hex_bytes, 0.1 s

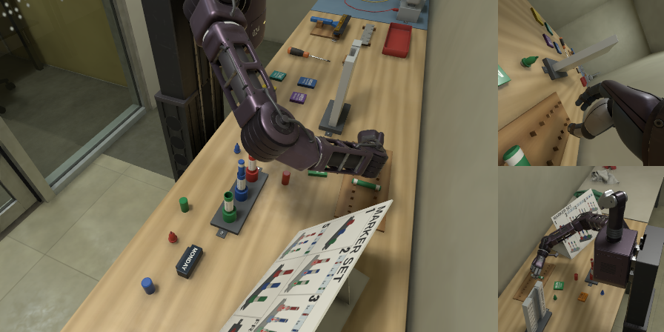R 347 605 636, 43 84 34, 5 -40 92, 32, tips 12 17 104, 20 61 105, 5 61 105, -8 34 55, -18 32 50. Base. Camera 695, 1 73 69, 100 -2 0

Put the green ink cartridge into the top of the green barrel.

7C37657FD9028F3883990800800800800800800800800800800800800800800800800800800
